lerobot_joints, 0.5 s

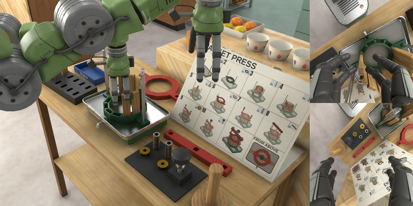R joints 15 21 84 10 114 155 48, 570 -331 344, 0 1 -100, 64 77 1, 126, tips 18 -74 147, 18 74 147, -18 74 147, -18 -74 147. L joints -33 4 63 34 45 -126 -44, 488 -73 147, -1 -1 -100, 53 85 -1, 53, tips 18 34 147, 18 -34 147, -18 -18 147, -18 18 147. Torso joints 749. Base. Camera -6 -782 728, 55 60 -58, 74 -67 1
{"right_j1.pos": 15.3, "right_j2.pos": 21.1, "right_j3.pos": 84.2, "right_j4.pos": 10.4, "right_j5.pos": 114.0, "right_j6.pos": 155.3, "right_j7.pos": 48.3, "right_grip.pos": 100, "right_thumb_x.pos": 18.4, "right_thumb_y.pos": -73.8, "right_thumb_z.pos": 146.7, "right_index_x.pos": 18.4, "right_index_y.pos": 73.7, "right_index_z.pos": 146.7, "right_middle_x.pos": -18.4, "right_middle_y.pos": 73.7, "right_middle_z.pos": 146.7, "right_ring_x.pos": -18.4, "right_ring_y.pos": -73.7, "right_ring_z.pos": 146.7, "left_j1.pos": -33.3, "left_j2.pos": 4.1, "left_j3.pos": 62.8, "left_j4.pos": 34.5, "left_j5.pos": 45.3, "left_j6.pos": -126.5, "left_j7.pos": -43.8, "left_grip.pos": 42, "left_thumb_x.pos": 18.5, "left_thumb_y.pos": 34.3, "left_thumb_z.pos": 146.7, "left_index_x.pos": 18.4, "left_index_y.pos": -34.3, "left_index_z.pos": 146.6, "left_middle_x.pos": -18.4, "left_middle_y.pos": -18.2, "left_middle_z.pos": 146.9, "left_ring_x.pos": -18.4, "left_ring_y.pos": 18.4, "left_ring_z.pos": 147.0, "t1.pos": 749.1, "forward.pos": 0.0, "left.pos": 0.0, "turn_left.pos": 0.0}

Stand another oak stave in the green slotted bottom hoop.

{"right_j1.pos": 15.2, "right_j2.pos": 21.1, "right_j3.pos": 84.3, "right_j4.pos": 10.4, "right_j5.pos": 113.9, "right_j6.pos": 155.3, "right_j7.pos": 48.3, "right_grip.pos": 100, "right_thumb_x.pos": 18.4, "right_thumb_y.pos": -73.8, "right_thumb_z.pos": 146.7, "right_index_x.pos": 18.4, "right_index_y.pos": 73.6, "right_index_z.pos": 146.7, "right_middle_x.pos": -18.4, "right_middle_y.pos": 73.6, "right_middle_z.pos": 146.7, "right_ring_x.pos": -18.4, "right_ring_y.pos": -73.6, "right_ring_z.pos": 146.7, "left_j1.pos": -29.1, "left_j2.pos": -5.3, "left_j3.pos": 76.3, "left_j4.pos": 35.9, "left_j5.pos": 51.4, "left_j6.pos": -135.6, "left_j7.pos": -38.2, "left_grip.pos": 42, "left_thumb_x.pos": 18.5, "left_thumb_y.pos": 34.3, "left_thumb_z.pos": 146.6, "left_index_x.pos": 18.4, "left_index_y.pos": -34.9, "left_index_z.pos": 146.6, "left_middle_x.pos": -18.4, "left_middle_y.pos": -17.8, "left_middle_z.pos": 146.9, "left_ring_x.pos": -18.4, "left_ring_y.pos": 18.5, "left_ring_z.pos": 146.7, "t1.pos": 749.1, "forward.pos": 0.1, "left.pos": 0.0, "turn_left.pos": 0.0}
